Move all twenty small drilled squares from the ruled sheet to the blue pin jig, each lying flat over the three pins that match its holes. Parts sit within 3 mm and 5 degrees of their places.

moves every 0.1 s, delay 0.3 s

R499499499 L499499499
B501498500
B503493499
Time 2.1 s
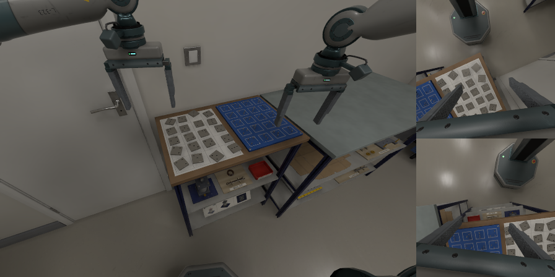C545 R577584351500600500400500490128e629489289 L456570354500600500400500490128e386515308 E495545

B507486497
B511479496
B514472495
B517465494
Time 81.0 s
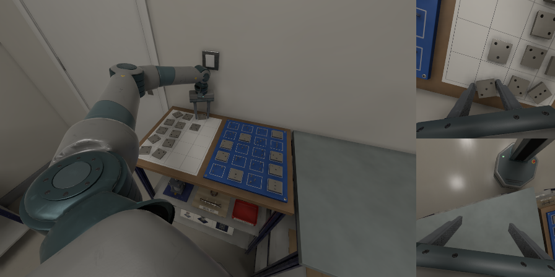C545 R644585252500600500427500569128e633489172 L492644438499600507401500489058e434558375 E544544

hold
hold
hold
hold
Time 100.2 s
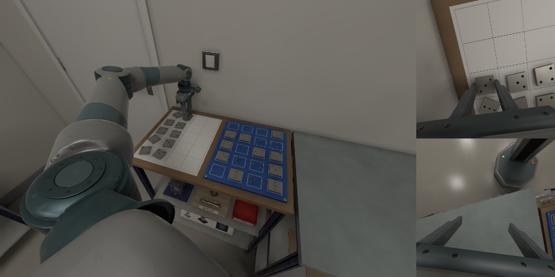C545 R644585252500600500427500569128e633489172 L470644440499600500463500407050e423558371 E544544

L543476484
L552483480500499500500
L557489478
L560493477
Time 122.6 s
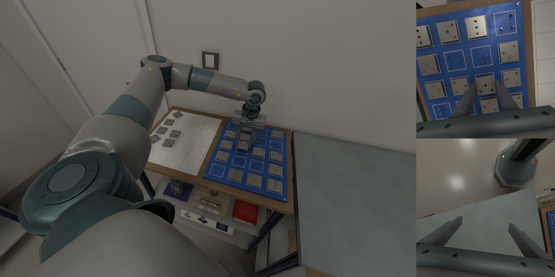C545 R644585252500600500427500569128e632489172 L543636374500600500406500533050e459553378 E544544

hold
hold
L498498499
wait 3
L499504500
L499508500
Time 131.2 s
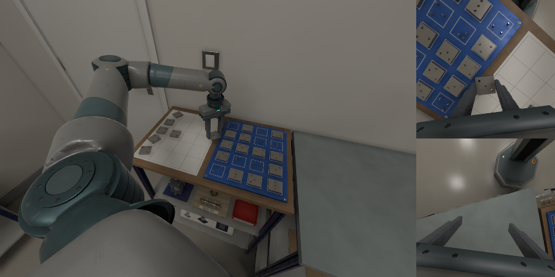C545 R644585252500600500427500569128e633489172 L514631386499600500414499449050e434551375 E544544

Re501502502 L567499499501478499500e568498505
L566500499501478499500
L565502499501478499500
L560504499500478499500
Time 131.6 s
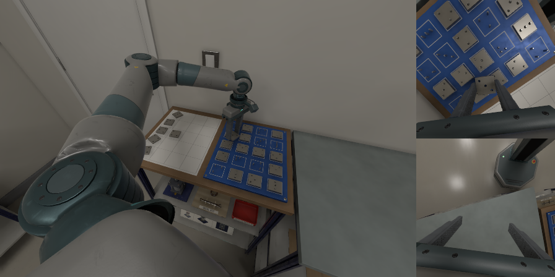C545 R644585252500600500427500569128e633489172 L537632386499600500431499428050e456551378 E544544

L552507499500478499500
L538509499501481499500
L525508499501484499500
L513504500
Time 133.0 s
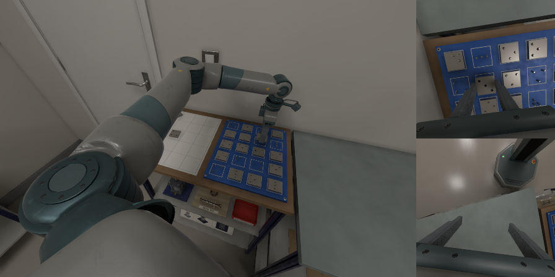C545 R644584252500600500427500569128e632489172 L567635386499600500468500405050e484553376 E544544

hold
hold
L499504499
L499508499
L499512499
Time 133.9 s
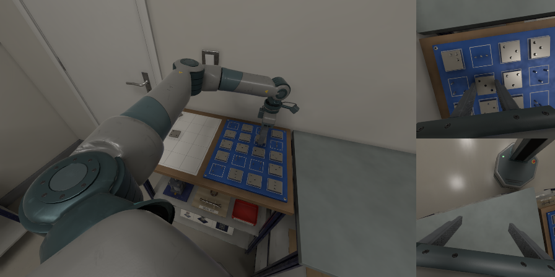C545 R644584252500600500427500569128e632489172 L567639386499600500468500405050e484555376 E544544

hold
L499500500
hold
hold
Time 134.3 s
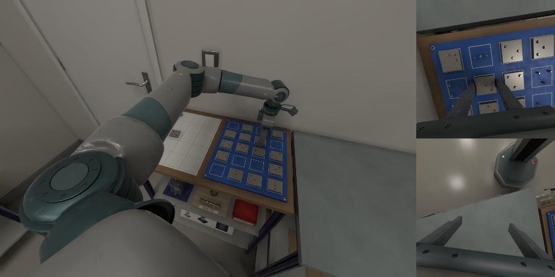C545 R644584252500600500427500569128e632489172 L567641386499600500468500405058e484556376 E544544

hold
L498492499
L497484499
L491476501
L481473502
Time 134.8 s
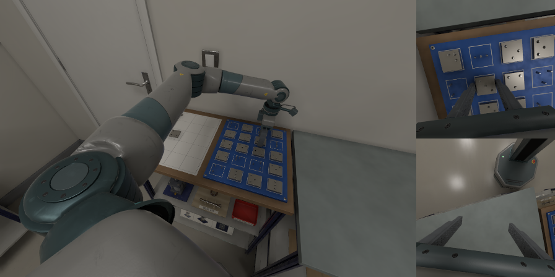C545 R644584252500600500427500569128e632489172 L567641386499600500468500405058e484556376 E544544

L467478504500499499500
L455485506
L445492508500498500500e451494505
L439496509e446495503
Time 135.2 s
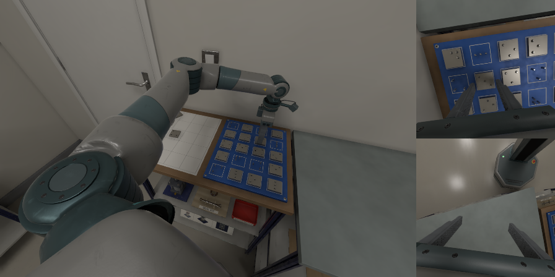C545 R644585252500600500427500569128e632489172 L562633387499600500468500405058e478552377 E544544

L436499509e444498501
Re501500504 L436499509500499500500e442499498
L436499509
L435500508499498500500
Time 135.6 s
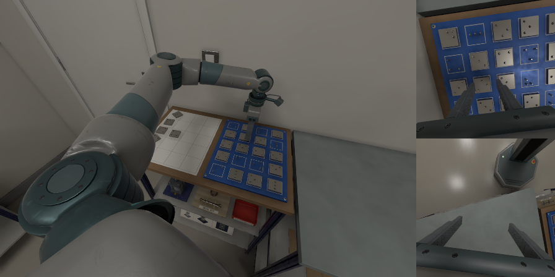C545 R644584252500600500427500569128e632489172 L545631389500600501470501405058e459551378 E544544

L435499508
L435499508
L436499509500499501500
L436499509
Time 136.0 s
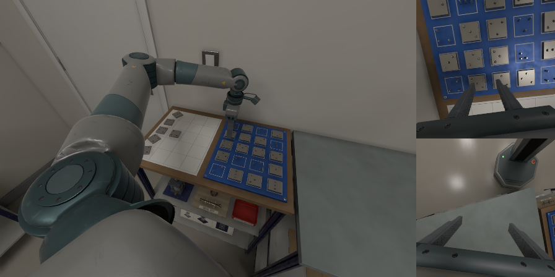C545 R644585252500600500427500569128e632489172 L524631393500600501471501404058e438551376 E544544

L436499509500498501500
L436499509
L436501508
L436502508500499500500
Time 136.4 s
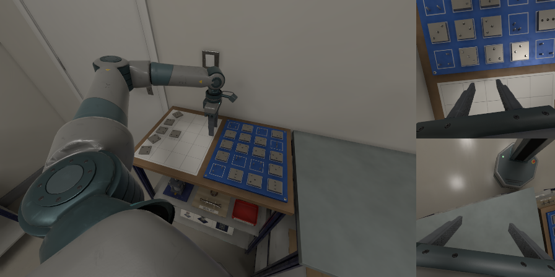C545 R644584252500600500427500569128e633489172 L502631396500600500472500404058e419552370 E544544

L436504508500499500500
L437505508500498500500
L442507508
L450509507500498501500
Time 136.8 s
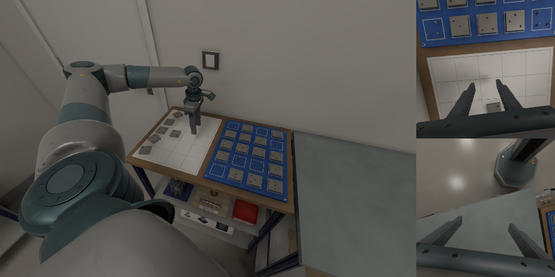C545 R644584252500600500427500569128e633489172 L481632399500600500474500404058e403553361 E544544

L463509505
L475508503
L485505501
hold
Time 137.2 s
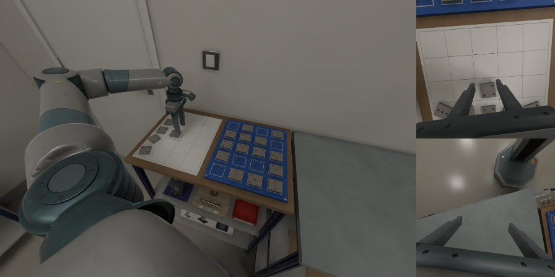C545 R645584252500600500427500569128e633489172 L462635402500600500476500403058e393554353 E544544

hold
hold
hold
hold
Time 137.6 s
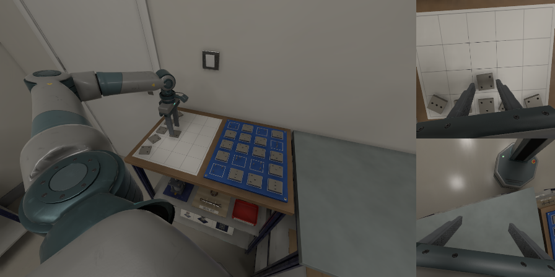C545 R645585252500600500427500569128e633489172 L457637403500600500476500403058e391555352 E544544

hold
L502498498
hold
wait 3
L500506499
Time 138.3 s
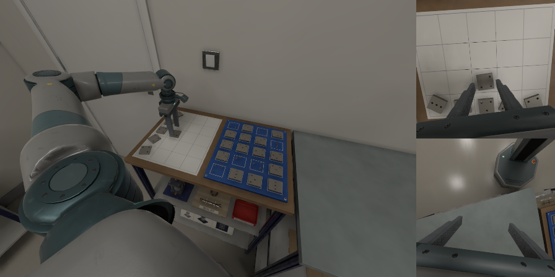C545 R645584252500600500427500569128e633489172 L457637403499600500476500403058e391555352 E544544

L500514500
L500517500500499500500
L500516499
L501511498
L501507498
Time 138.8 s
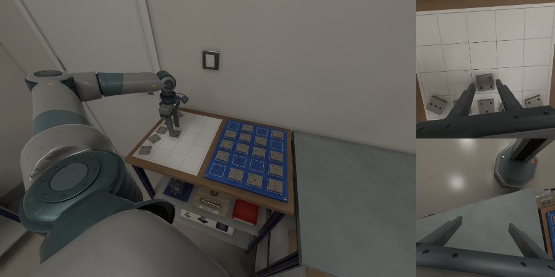C545 R645584252500600500427500569128e633489172 L457640403499600500476500403058e392555352 E544544

hold
hold
hold
L500499499500500500482
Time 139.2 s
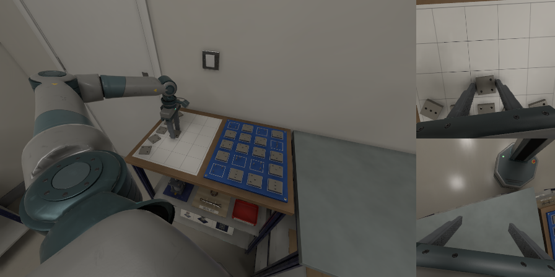C545 R645584252500600500427500569128e633489172 L458644403499600500477500403058e392555353 E544544

hold
hold
hold
hold
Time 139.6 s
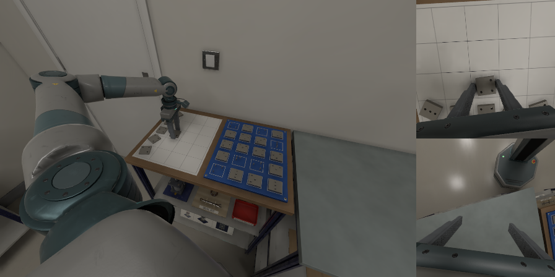C545 R645584252500600500427500569128e633489172 L458644403499600500477500403050e392555353 E544544

hold
L499491499
L501484499501501500500
L509476499501505500500
L519472498500510500500
L535472499500517500500
Re501501502 L547477500500521500500e531493524
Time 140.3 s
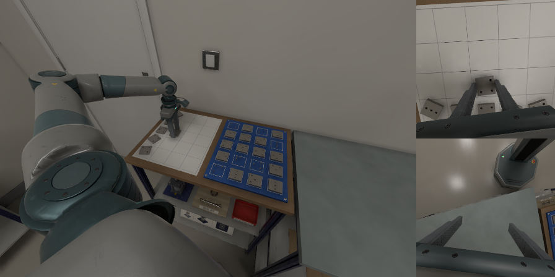C545 R645584252500600500427500569128e633489172 L458641403500600500476500403050e392555352 E544544

L557483500500524500500
L563488500500525500500
L566493499500525500500
L567496499501525500500
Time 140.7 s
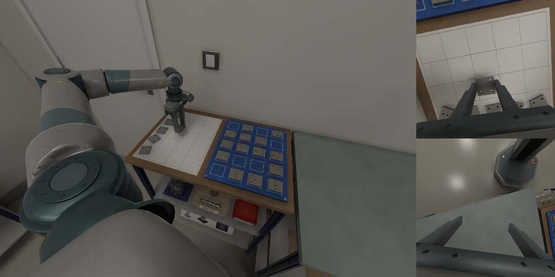C545 R645584252500600500427500569128e633489172 L470633403500600500458500409050e400553359 E544544

L567497499501525500500
L567498499500525499500
L568498499500525499500e562497522
L568498499500525499500e563497519
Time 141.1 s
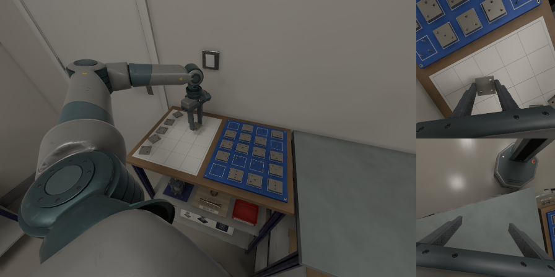C545 R644584252500600500427500569128e633489172 L492631404499600500433500426050e418552369 E544544

L568498499501525499500e564497516
L567498499501525499500e566498513
L567498499501525500500
L567498499501525500500
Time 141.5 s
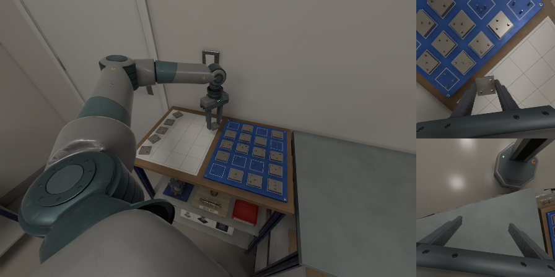C545 R644585252500600500427500569128e633489172 L515632404500600500414500448050e438551376 E544544

L567498499501525499500
L567499500501525499500
L567500500500525499500
L565502500500525500500
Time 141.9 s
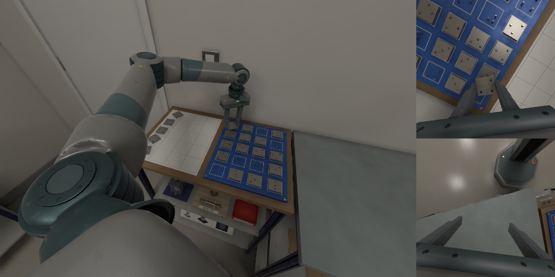C545 R644585252500600500427500569128e632489172 L537631404499600500403499476050e460551378 E544544

L560505499501525500500
L552507499501524499500
L539508499501522499500
L526508500501518499500
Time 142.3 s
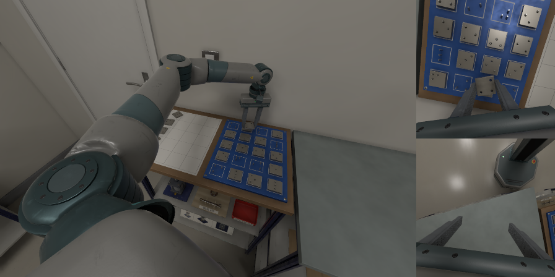C545 R644585252500600500427500569128e632489172 L560632404500600499400500505050e483553376 E544544

L513505500501511499500
hold
hold
L499498499500501500500
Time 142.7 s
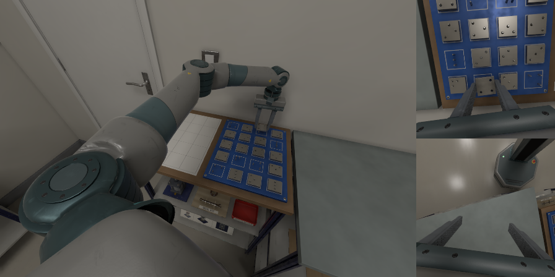C545 R644585252500600500427500569128e632489172 L573635404500600500404500529050e494556373 E544544

hold
hold
hold
hold
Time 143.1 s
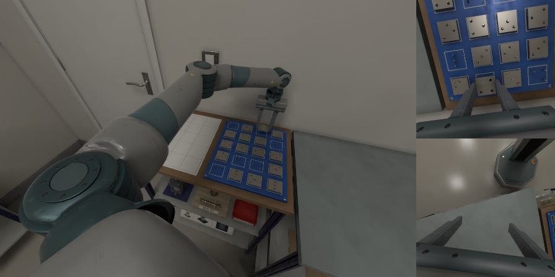C545 R644585252500600500427500569128e632489172 L574636404500600500405500532050e495556373 E544544

hold
L497499500
hold
hold
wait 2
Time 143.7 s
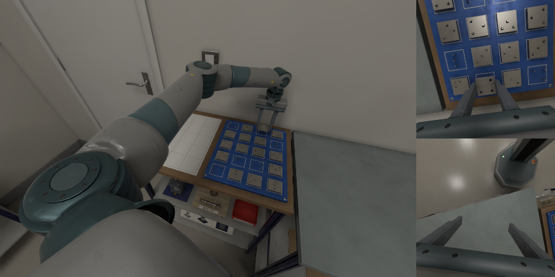C545 R644585252500600500427500569128e632489172 L574636404500600500405500532050e494556373 E544544

L498503499
L498508498500499500500
L498512498
L498512499
L499509499
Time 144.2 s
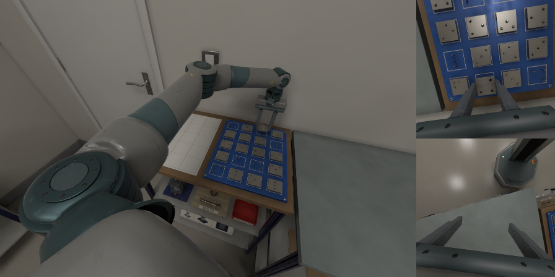C545 R644585252500600500427500569128e632489172 L573637404500600500405500532050e494556373 E544544

L499506499500500500510
L499502499500500500508
hold
hold
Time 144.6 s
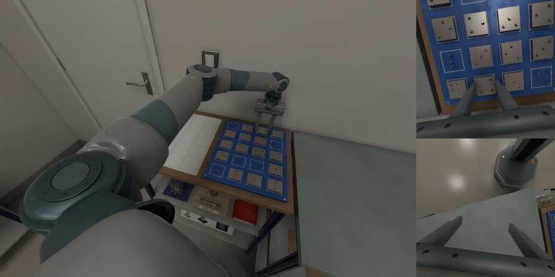C545 R644585252500600500427500569128e632489172 L573641404500600500405500532055e494558373 E544544

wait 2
L499492500
L497484500
L490476501
L479473503
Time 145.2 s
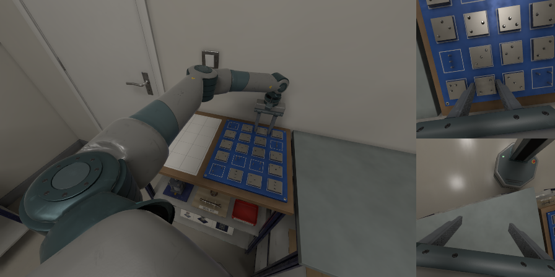C545 R644585252500600500427500569128e632489172 L573641404500600500405500532058e495558373 E544544

L464478505500499500500
L452485508
Re501500504 L441493510500498500500e447493510
L435497511e442494508
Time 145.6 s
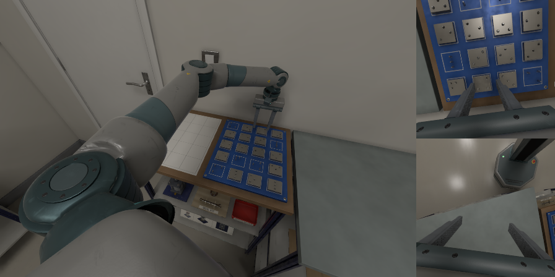C545 R644585252500600500427500569128e632489172 L568633405500600501405500531058e488554375 E544544

L432499512
L432499512499499500500
L431499511
L431499511499498500500
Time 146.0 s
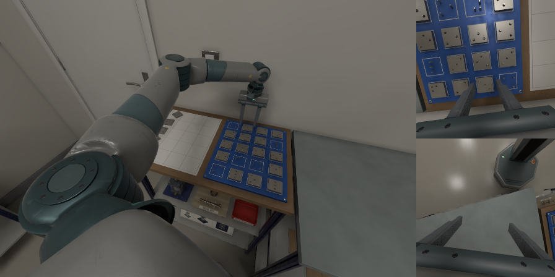C545 R644584252500600500427500569128e632489172 L547631409501600501405500530058e468551378 E544544

L431499511
L432499511
L432499511500499501500
L432499511
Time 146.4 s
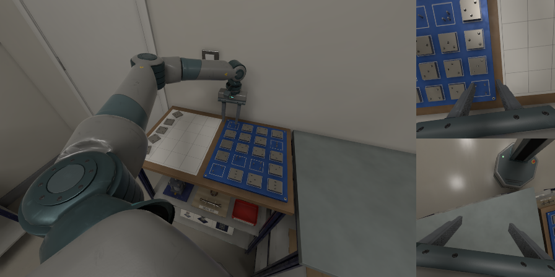C545 R644584252500600500427500569128e632489172 L524631413501600500404501528058e447552377 E544544

L432499511500498501500e453499486
L431499512e455499485
L432499512e456499483
L432499511500499500500
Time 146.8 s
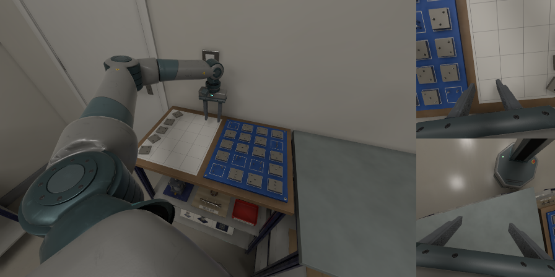C545 R644584252500600500427500569128e632489172 L502631417500600500404500527058e429552373 E544544

L432500511
L432502511500498500500
L432504511
L433505511
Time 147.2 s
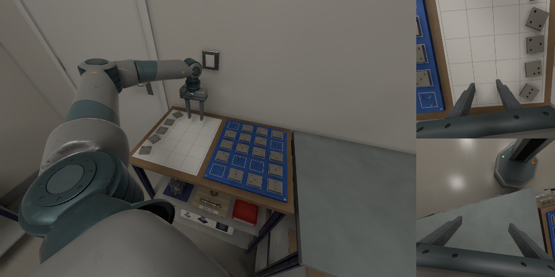C545 R644585252500600500427500569128e633489172 L479632422501600500403501526058e413553367 E544544

L438507510500499501500
L447508509
L460508506501499501500
L472508504
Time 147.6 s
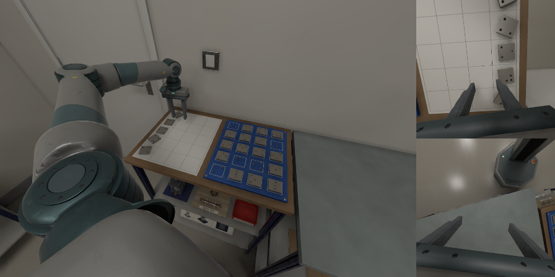C545 R645585252500600500427500569128e633489172 L456634426501600500403501524058e402554360 E544544

L485505501501499500500
L493502500500499500500
hold
hold
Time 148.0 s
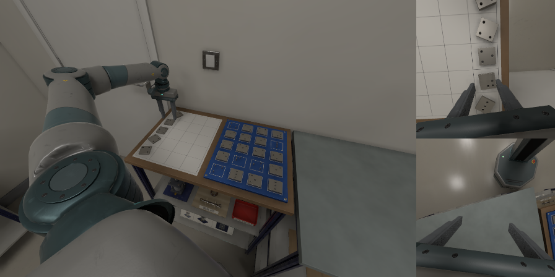C545 R645585252500600500427500569128e633489172 L445637428500600500403500523058e398555357 E544544

hold
hold
hold
L502498498
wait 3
